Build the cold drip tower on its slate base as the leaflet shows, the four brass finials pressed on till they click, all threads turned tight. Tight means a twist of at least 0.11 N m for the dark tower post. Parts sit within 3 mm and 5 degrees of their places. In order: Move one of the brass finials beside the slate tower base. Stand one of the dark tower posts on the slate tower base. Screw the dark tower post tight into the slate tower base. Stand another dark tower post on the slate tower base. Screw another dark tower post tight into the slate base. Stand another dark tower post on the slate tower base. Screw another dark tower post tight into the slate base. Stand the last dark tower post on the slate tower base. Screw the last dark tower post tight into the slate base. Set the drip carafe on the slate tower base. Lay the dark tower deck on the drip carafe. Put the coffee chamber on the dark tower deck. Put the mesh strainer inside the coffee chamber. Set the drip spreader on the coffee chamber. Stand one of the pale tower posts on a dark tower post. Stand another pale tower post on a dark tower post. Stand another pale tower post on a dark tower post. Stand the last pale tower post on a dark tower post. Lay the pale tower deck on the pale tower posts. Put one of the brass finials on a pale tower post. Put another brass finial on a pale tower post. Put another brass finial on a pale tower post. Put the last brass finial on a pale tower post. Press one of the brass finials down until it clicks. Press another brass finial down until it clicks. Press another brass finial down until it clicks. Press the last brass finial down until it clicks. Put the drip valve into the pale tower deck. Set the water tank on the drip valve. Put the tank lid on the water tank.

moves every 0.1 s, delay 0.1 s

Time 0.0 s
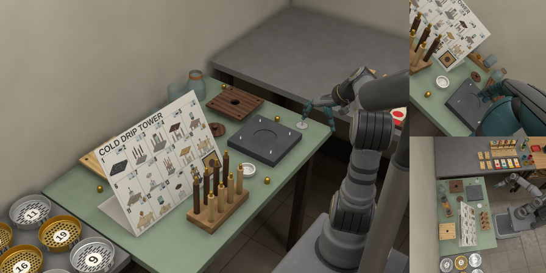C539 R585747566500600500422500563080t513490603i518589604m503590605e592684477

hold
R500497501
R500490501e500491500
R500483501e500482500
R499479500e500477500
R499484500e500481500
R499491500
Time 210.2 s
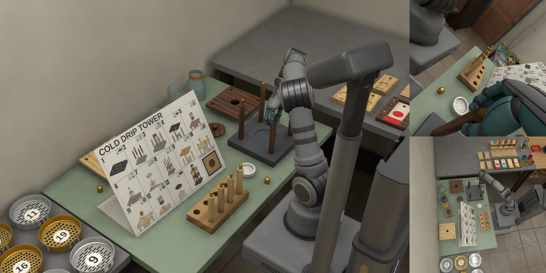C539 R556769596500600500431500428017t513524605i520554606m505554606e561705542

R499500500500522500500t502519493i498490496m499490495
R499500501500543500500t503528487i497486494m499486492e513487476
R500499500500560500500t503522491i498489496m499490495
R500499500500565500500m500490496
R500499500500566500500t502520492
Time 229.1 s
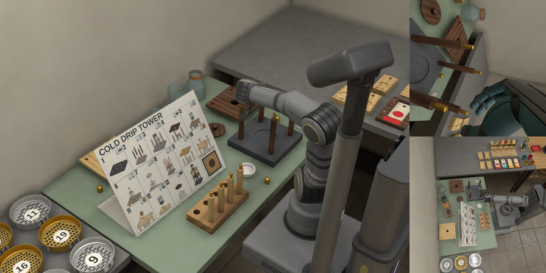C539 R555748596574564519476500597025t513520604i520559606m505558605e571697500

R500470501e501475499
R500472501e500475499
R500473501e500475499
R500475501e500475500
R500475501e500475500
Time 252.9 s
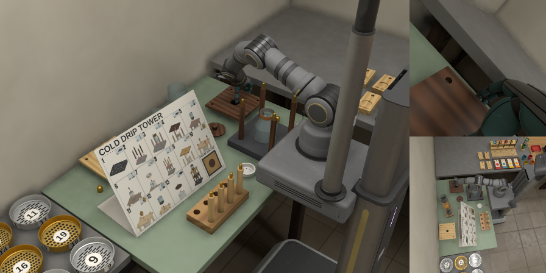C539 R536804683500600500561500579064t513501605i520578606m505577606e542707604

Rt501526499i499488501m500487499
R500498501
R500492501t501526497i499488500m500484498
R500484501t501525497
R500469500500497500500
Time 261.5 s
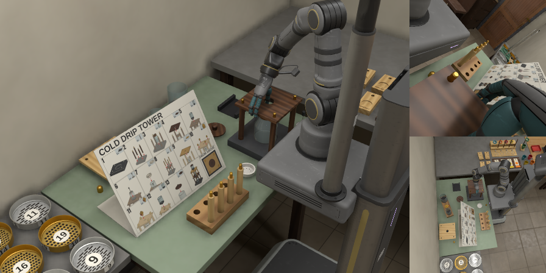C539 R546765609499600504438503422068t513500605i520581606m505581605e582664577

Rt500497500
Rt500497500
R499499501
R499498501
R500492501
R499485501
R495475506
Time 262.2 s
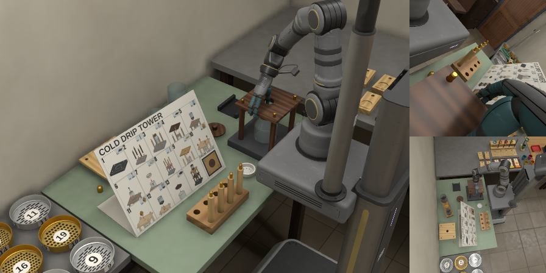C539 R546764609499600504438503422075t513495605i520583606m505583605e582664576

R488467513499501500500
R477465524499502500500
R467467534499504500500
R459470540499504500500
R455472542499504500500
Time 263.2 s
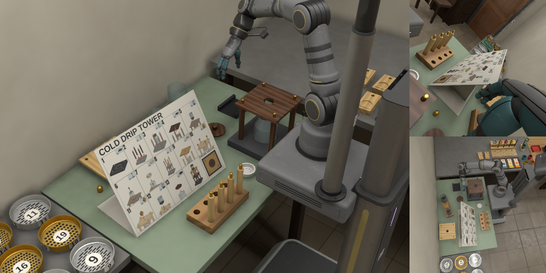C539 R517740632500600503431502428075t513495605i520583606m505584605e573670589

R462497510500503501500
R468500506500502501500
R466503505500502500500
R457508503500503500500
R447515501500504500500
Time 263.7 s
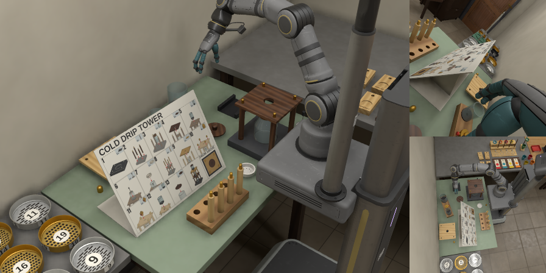C539 R499738637500600502428501431075t513495605i520583606m505584605e564678597

R442523495500505501500
R442530491500505501500
R446536485499505501500
R450540482499505501500
R453544480500505501500
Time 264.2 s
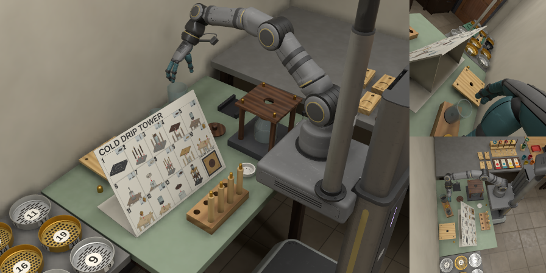C539 R475749635500600501423501436075t513495605i520583606m505584605e550691601

R455545480500505500500
R461545482500504500500
R468544485
R480537491500502501500
R490527495
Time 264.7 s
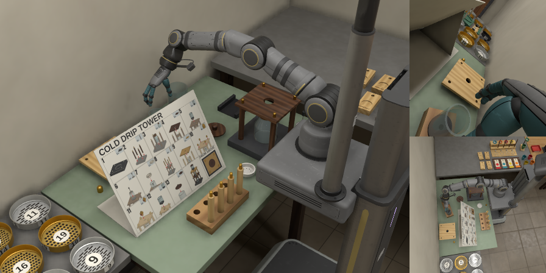C539 R457768626501600500419501441075t513495605i520583606m505584605e539707600

R497514499
hold
hold
hold
hold
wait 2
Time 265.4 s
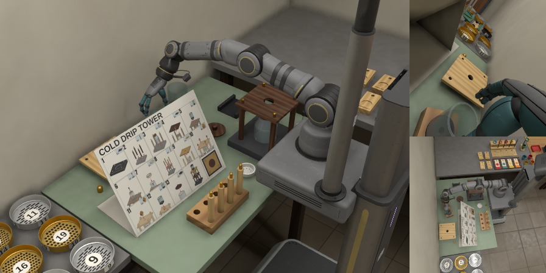C539 R454775625500600500419500442075t513495605i520583606m505584605e537712600

R501499500
hold
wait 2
R502503500
R502507500
R502513500
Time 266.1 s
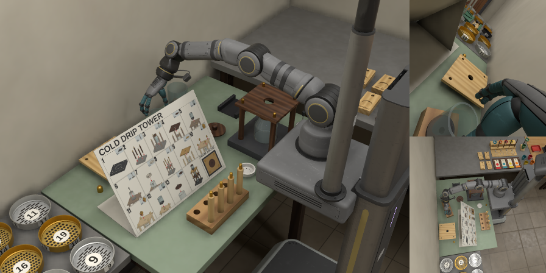C539 R454775625500600500419500442075t513495605i520583606m505584605e537712600

R501516500
R501516500
R501512500
R500507500
hold
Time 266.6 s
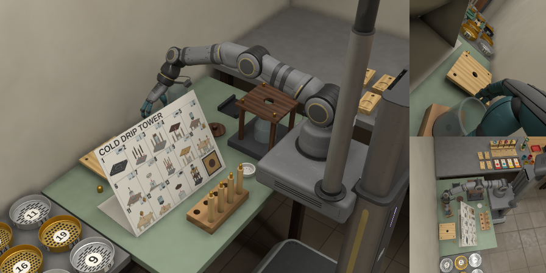C539 R455782625500600500419500442075t513495605i520583606m505584605e537714601

hold
R501499501
hold
Rt500501500i500498500m500497500
Rt500506500i500492500m500492500
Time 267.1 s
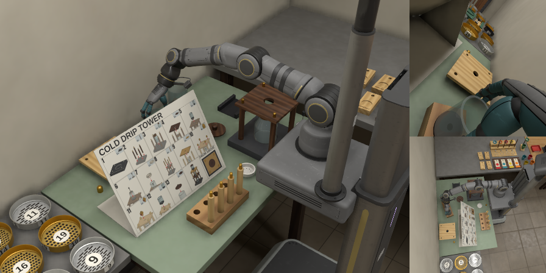C539 R455782625500600500419500442075t513496605i520583606m505583605e537715601

Rt500510500i500489500m500488500
Rt500509499i500490500m500488500
Rt500508499i500490500m500489500
Rt500509500i500496500m501500500
Rt500502500i500500499m500499500
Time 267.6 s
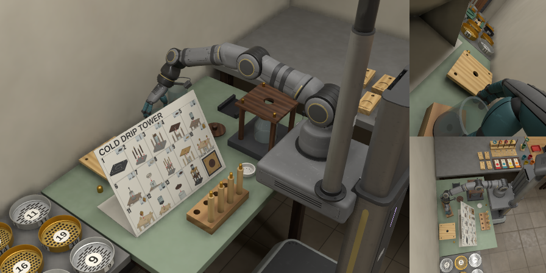C539 R455782625500600500419500442053t513505604i520571606m505571605e537715601

Rt500511500i499497500m500495499
Rt501517498i499491499m499489498
Rt501520498i499490500m500488498
R500498500t501521497i499489499m500487497
R500493500i499489499m500487498
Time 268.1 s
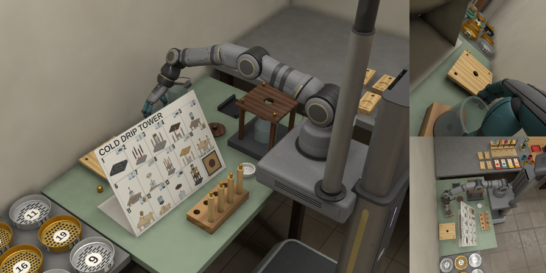C539 R455782625500600500419500442051t513507605i520571605m505571605e537715601

R500485500
R502471500
R505459500
R512448500500501500500
R519442499500502500500
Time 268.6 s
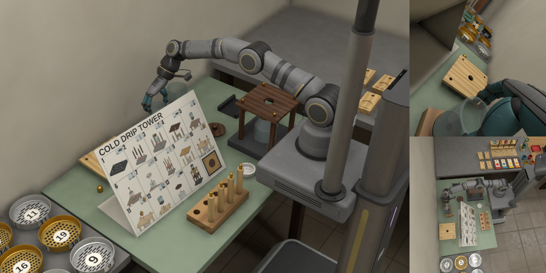C539 R455772625500600500419500442051t513507605i520570605m505570605e538710600

R524439499500503500500
R527438499500503500500
R527438499500504500500
R527438499
R528439498499504499500
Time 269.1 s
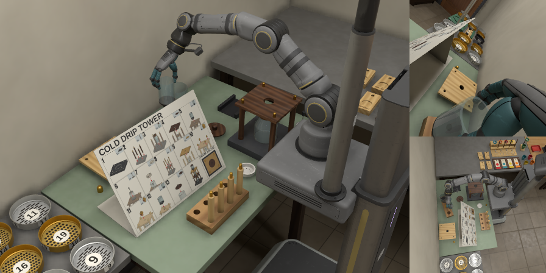C539 R466746624499600501416500446051t513507605i520570605m505570605e548689596

R529440498499503499500
R535444498500504500500
R541449498500504500500
R550458498500504500500
R556467497499504499500
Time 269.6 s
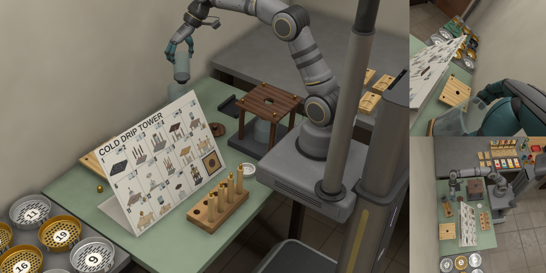C539 R481721623500600501413500451051t513507605i520570605m505570605e560675589

R562479497499504500500
R564488497499503500500
R566496497500503500500
R566500497500503499500
R566505497500503499500
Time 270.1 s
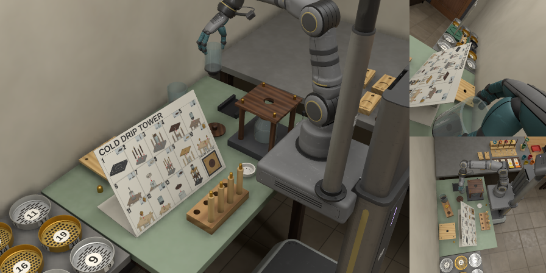C539 R508714622499600501410499456051t513507605i520570605m505570605e577665576

R565509497499504499500
R564515497499504499500
R562521497
R560528498500503499500
R556534498500503500500
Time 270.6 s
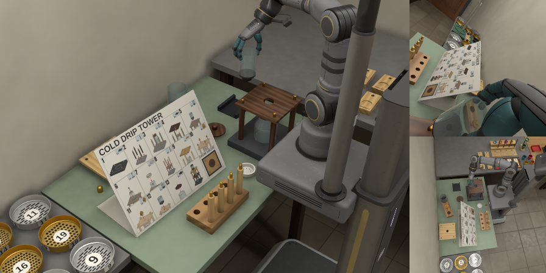C539 R536720620500600500408500461051t513507605i520570605m505570605e588662563

R547538499500503500500
R536538499500502499500
R522532500
R510524500
R503514500
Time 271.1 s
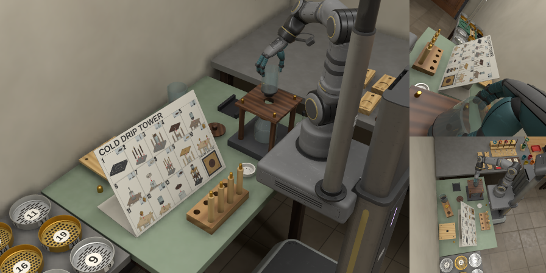C539 R554735619500600501407500464051t513507605i520570605m505570605e591662559

hold
Rt500522497
hold
hold
hold
R499499501
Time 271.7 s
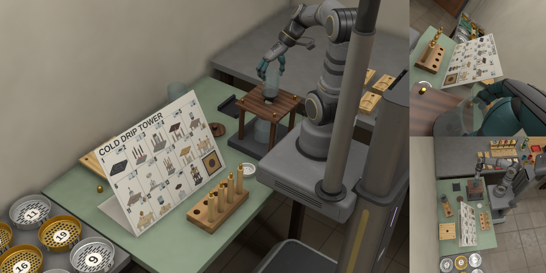C539 R554738619500600501407500464051t513507604i520570605m505570605e591662560

hold
R498500501
R499500501
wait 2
R500503500
R500506499501500500500
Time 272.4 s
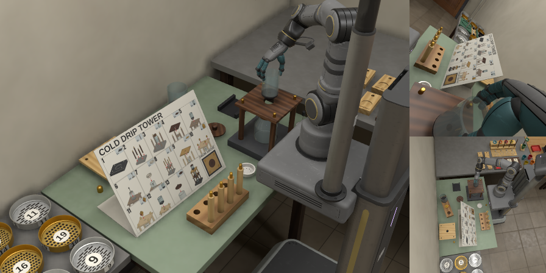C539 R554738619500600501407500464051t513507604i520570605m505570605e591662561

R500509499
R500510500
R499511500
R499512500501500500500
R499511500
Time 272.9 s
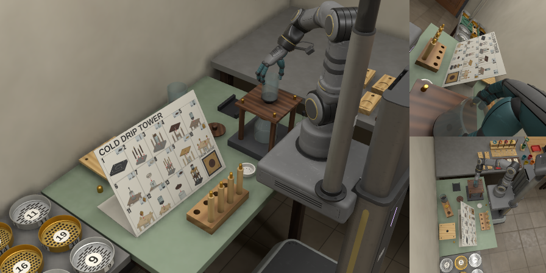C539 R554742619500600501407501464051t513507604i520570605m505570605e591662561

R500509500
hold
R500502501
hold
hold
Rt500511500i500495500m500494499
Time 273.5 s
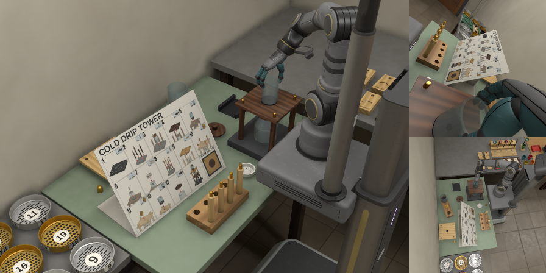C539 R554745619500600502407501464051t513507604i520570605m505570605e590662562

Rt501500500i500499500m500499500
Rt500499500i500501500m500501500
Rt500499500i500502500m500502500
Rt500499500i500503500m500502500
Rt500498500i500503500m500503500
Rt500493500i500508500m500508500
Rt500493500i500508500m500509500
hold
Rm500503500
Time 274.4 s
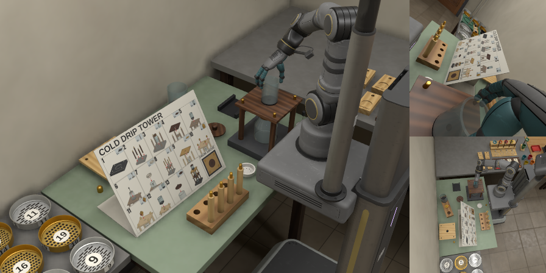C539 R554745619500600502407501464067t513499605i520579605m505579606e590662562

hold
R500499501
R500496501
R500490501
R499484501
R499481501
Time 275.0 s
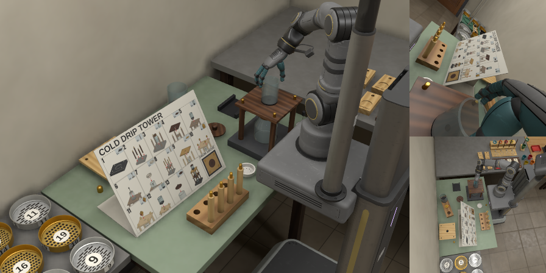C539 R554743619500600502407501464072t513497604i520581605m505582606e590662562

R499484500
hold
hold
R500500501
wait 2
R501494501499502500500t500506500i500494500m500495500
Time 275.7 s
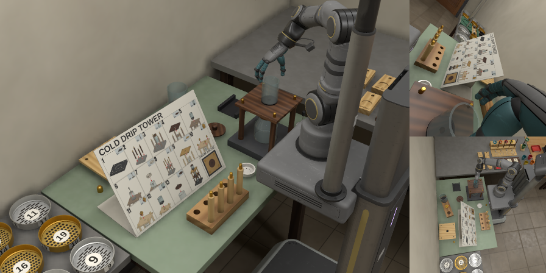C539 R554738619500600502407501464072t513497604i520581605m505582606e591662559

R503487503499503501500t500511500i500489500m500489500
R511480508499508501500t500512500i500488500m500489500
R521478515500512502500t500511500i500488500m500488500
R532482521500516502500t500511500i500488500m500488500
R537488524499516503500t500510500i500490500m500488500
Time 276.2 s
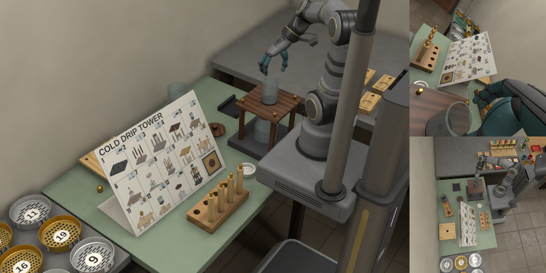C539 R557733621499600502404500472049t513508605i520569605m505570606e592662557

R533495521499514502500t500509500i500495500m500494500
R526498517499511502500t500503500i500497500m500496500
R523502516500510501500t500503500
R525505518500512502500t500504499i500496499m500496499
R530513521500516502500t500502500i500499500m500499500
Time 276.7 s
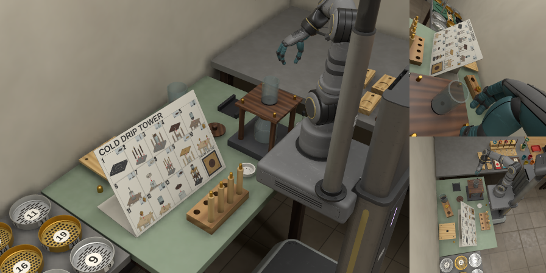C539 R571730629496600501400496492028t513518605i520559605m505559606e592662560

R534521522500519503500
R532532520500521503500
R528542517500521503500i500501500
R521551513501521503500
R516557510501521503500
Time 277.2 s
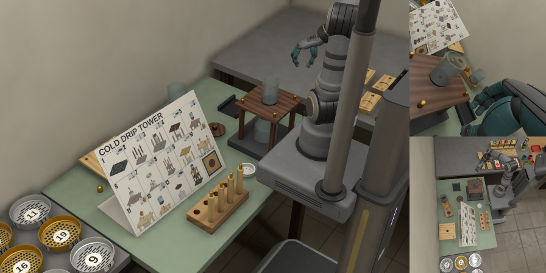C539 R584740638491600503402491519025t513520605i520558605m505558606e591663569

R512561508501521503500
R510563506501520503500
R509563505501520503500
R509562505502519502500
R507558504501516502500
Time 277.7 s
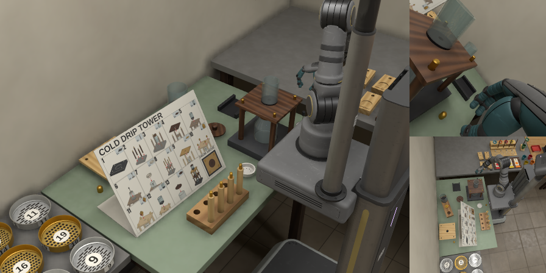C539 R590767642487599507414485548026t513520605i520559605m505558606e591667585

R506552503501513501500
R503539502
R501527502501504500500
R500514501
hold
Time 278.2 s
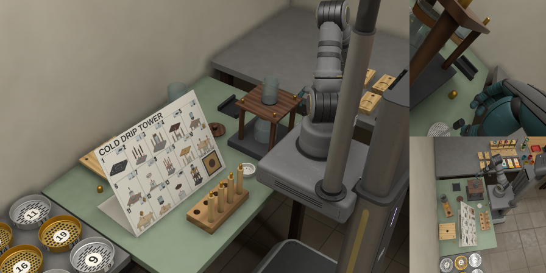C539 R592788643486598511424483562026t513520605i520559605m505558606e593677603

hold
R499499500
hold
R499500501
R498504501
R497509501
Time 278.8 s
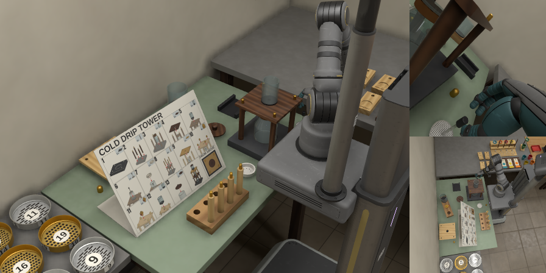C539 R592789643486598511424482562026t513520605i520559605m505558606e593678604

R498512500
R499512500
R499508500
hold
hold
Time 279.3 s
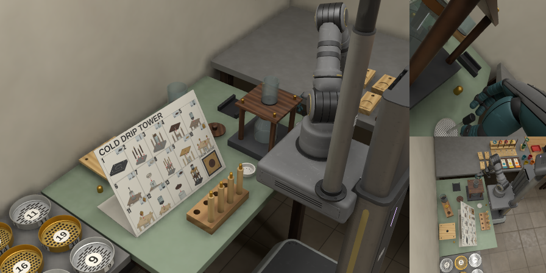C539 R592794643486598511424483563026t513520605i520559605m505558606e593681607

hold
Rt500504500i500497500m500496500
Rt500506500i500495500m500494500
hold
Rt500505500i500495500m500494500
Rt500505500i500495500m500494500
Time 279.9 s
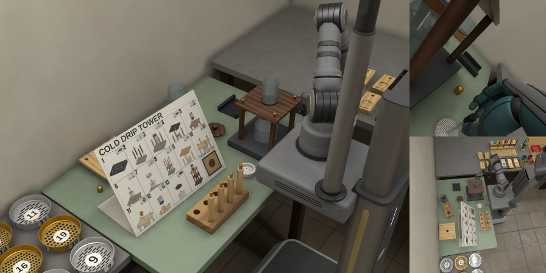C539 R591794643486598511424482562017t513525605i520555605m505553606e593681608

Rt500505500i500495500m500494500
Rt500505500i500495500m500494500
Rt500501500i500495500m500499499
Ri500495500
Ri500494500
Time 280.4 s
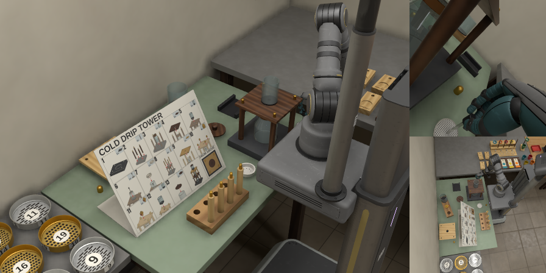C539 R591794643486598511424482562006t513529605i520548606m505548607e593681608

Rt500506498i499499499m500496499
Rt500511497i499498498m500494498
R500499501t501511497m500494498
R500493501500499500500i499497498
R500485501t500509497
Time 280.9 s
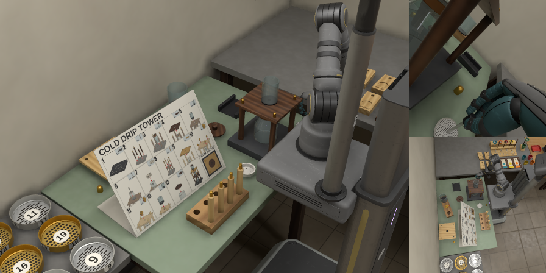C539 R591794643486598511424483563004t513530605i521547605m505547606e593681608

R498469499500496500500i499496499
R497455499500492500500m500494498
R495443498500485500500t500509497
R493438497500480500500t500510497i498495498m499493497
R493436497500477500500t500512496
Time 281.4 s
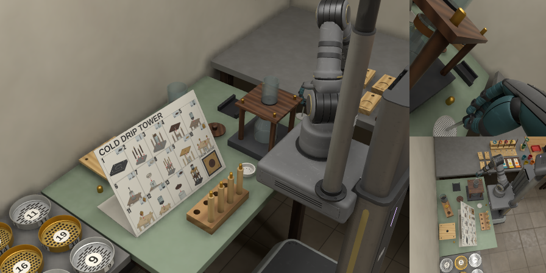C539 R591780643486598510419482555004t514531605i521547605m506547606e592672597

R493435496499477500500
R493435496499477500500i499495498
R493435496499477500500
R492435497500476501500
R492436496500476501500
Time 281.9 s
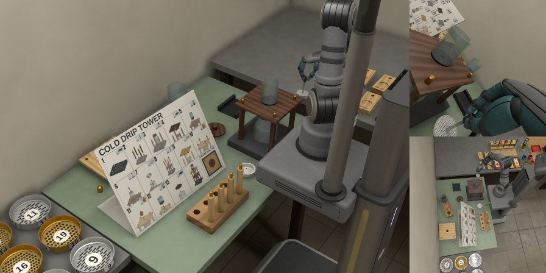C539 R588751641484599505404483524003t514531605i520547605m504547606e591665579

R489439495499476501500
R485444492499476500500
R479452489499476500500
R474460485500477500500
R469470482500478501500
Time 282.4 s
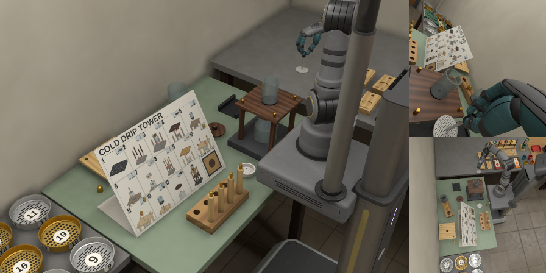C539 R583725638483599498402483489003t514531605i520546605m504547606e590663574

R466479480500480501500t499511496
R469489482500483501500
R474495485499487500500
R474500485499488500500
R470502482499488500500
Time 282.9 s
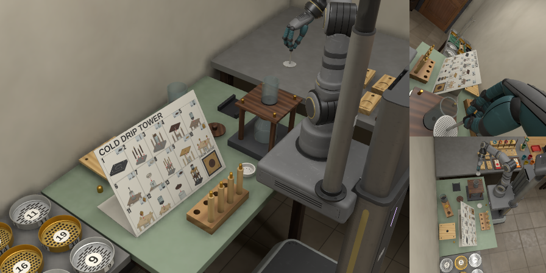C539 R570716629484599494409483461003t513531605i520546605m504547606e590663569

R464507478500486501500
R463512477500485501500
R472516483500488501500
R484516490500493500500
R494511497
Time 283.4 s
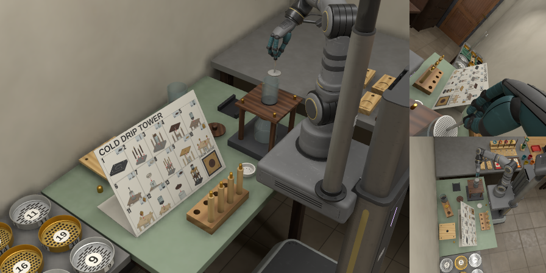C539 R557719621486598490418483445003t513531605i520546605m504547606e589662567

hold
hold
Rt498511496
hold
hold
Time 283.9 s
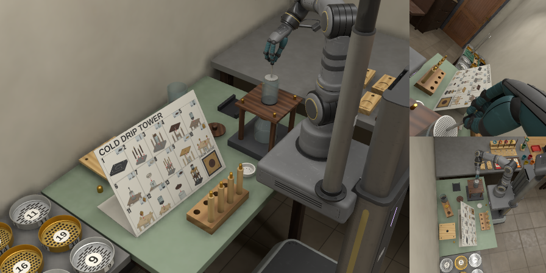C539 R554723619486599490420483442003t513531605i520546605m504547606e589662567

R500501500502500500500
R500503500504500500500
R499505499506500500500
R499506499506500500500
R499509499
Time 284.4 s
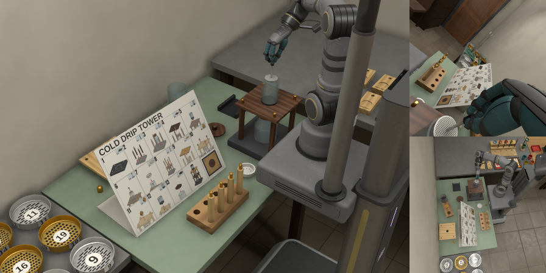C539 R554723619486599494420485441003t513531604i520546605m504547606e589662565

R500512500
R500518500
R500523501
R500527501
R500528501
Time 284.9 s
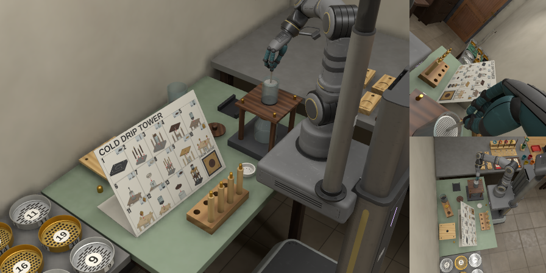C539 R554730619486599497420487441003t513531604i520546605m504547606e589662565

R500528501
R499526500501500499500
R499522500
R499515500
R499508501
